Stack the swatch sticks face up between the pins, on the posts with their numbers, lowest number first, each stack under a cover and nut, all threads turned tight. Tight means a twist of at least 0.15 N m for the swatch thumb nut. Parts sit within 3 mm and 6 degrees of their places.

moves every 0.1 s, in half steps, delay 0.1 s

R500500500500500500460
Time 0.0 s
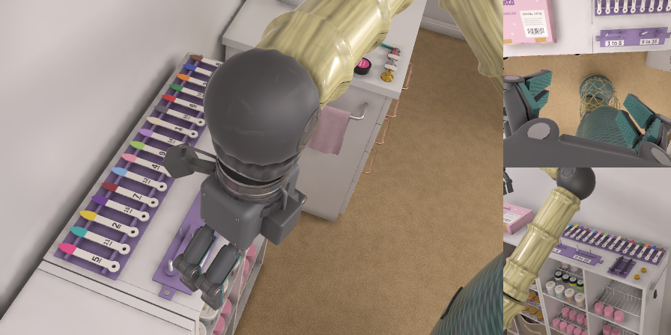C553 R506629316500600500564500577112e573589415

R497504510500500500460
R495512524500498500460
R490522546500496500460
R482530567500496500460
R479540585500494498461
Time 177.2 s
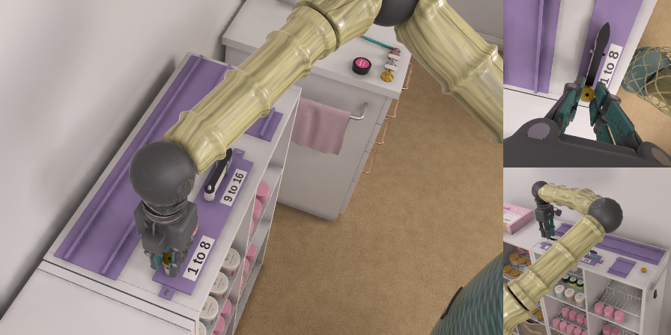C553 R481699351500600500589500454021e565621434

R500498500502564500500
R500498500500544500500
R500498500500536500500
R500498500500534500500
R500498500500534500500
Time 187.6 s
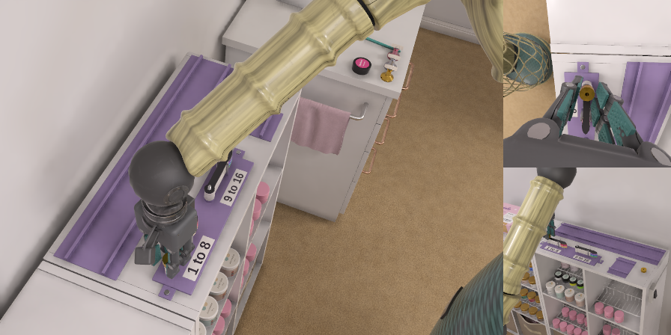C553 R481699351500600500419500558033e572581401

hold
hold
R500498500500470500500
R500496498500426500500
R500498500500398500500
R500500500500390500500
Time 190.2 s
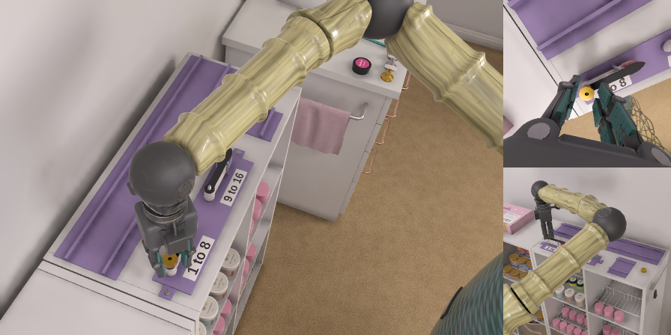C553 R481698351500600500586500552033e563632438

R500500500500396500500
R502500500500396500500
R500500500500398500500
R500500500500414500500e496526504
R500502498500438500500
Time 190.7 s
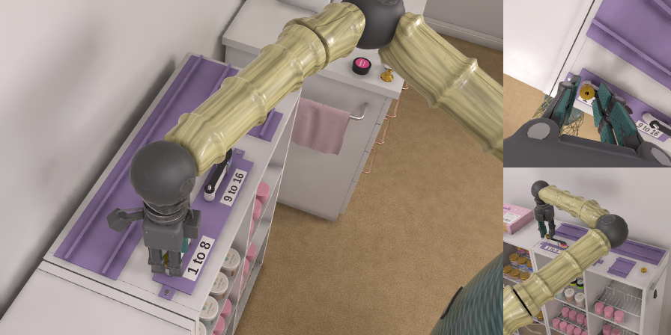C553 R481698351500600500504500600033e562639440

R500500498500462500500
R500498500500480500467
hold
hold
hold
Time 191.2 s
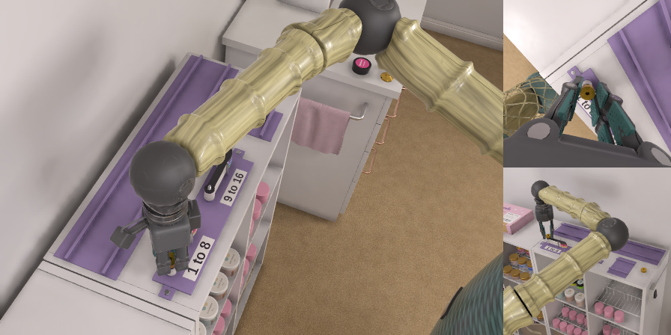C553 R481698351500600500470500595022e562642440

hold
hold
R502500500500542500500
R500500500500586500500
R500500500500602500500
R500500500500604500500
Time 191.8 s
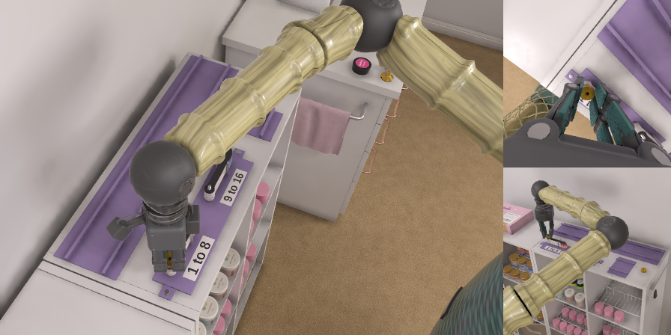C553 R481698351500600500501500600021e562640440

R500500500500604498500e502478494
R500500500500604498500
R500500500502592500500
R500500500502564500500
R500500500500542500500
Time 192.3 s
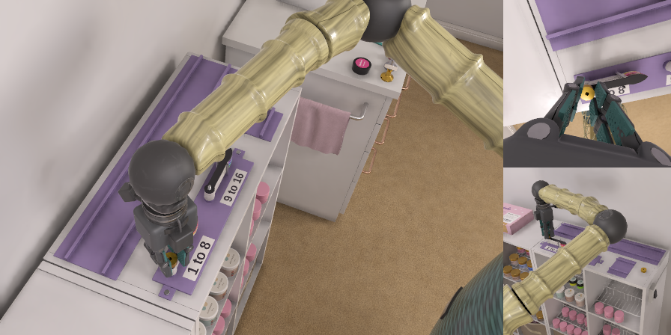C553 R481698351500600500582500557021e563633438

R500500500500534500500
R500500500500534500500
R500500500500534500500
R500500500500536500500
R500500500502558500500
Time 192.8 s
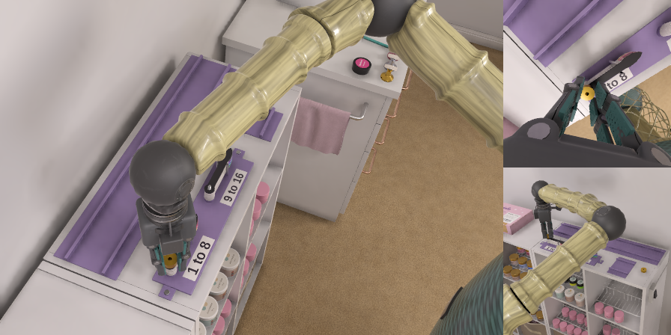C553 R481698351500600500597500524021e564629437

R500500500502584498500e502478492
R500500500500598498500
R500500500500602500500
R500500500502604500500
R500500500502604498500
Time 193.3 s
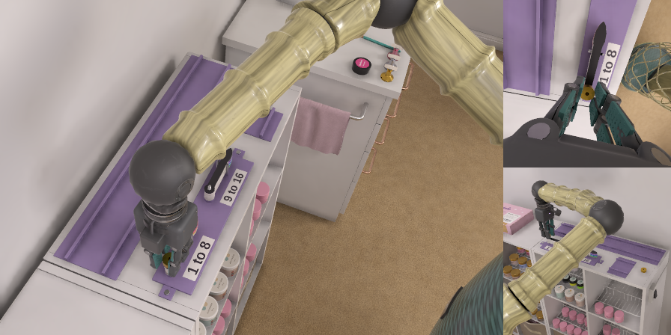C553 R481699351500600499586500449021e565622435

R500500500502604500500
R500500500502606500500
R500500500500608500500
R500500500502608500500
R500500500502608500500
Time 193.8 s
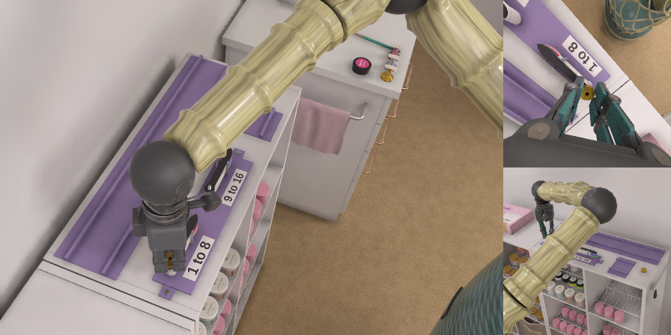C553 R481699351500600499503499400021e567611430

R500500500502608500500
R500500500502608498500
R500500500502610498500
R500498500502612498500
R500498500502612500500
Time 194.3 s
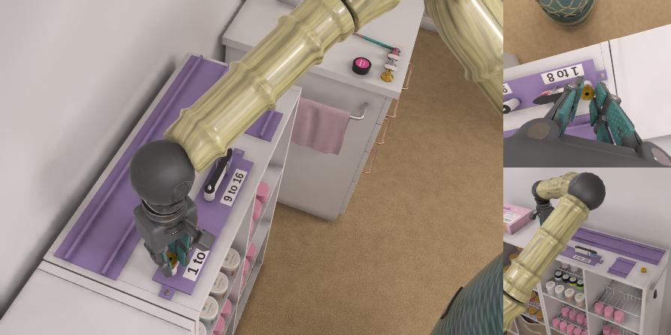C553 R481699351500600499416500446021e569598420

R500498500502614498500
R500498500502614498500
R500498500504608498500
R498498500504570498500
R498498500502526500500
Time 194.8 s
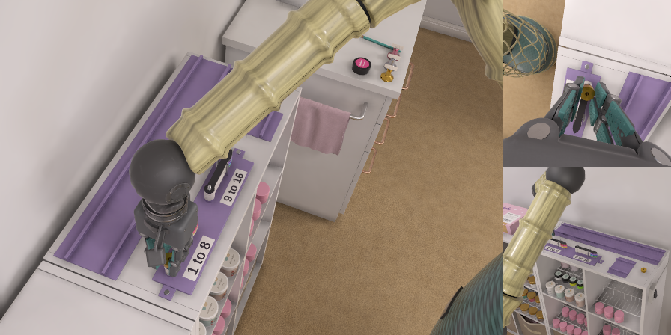C553 R481699351500600499412500548021e571584405

hold
hold
R500500500500500500500
hold
hold
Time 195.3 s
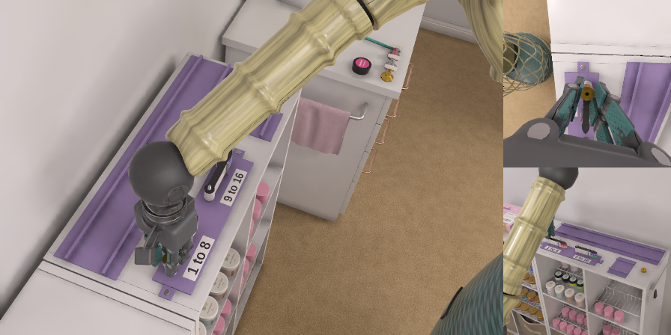C553 R481699351500600500419500558021e571582402

hold
R500500500500500500512
hold
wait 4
R500500498500498500500
R500498498500464500500
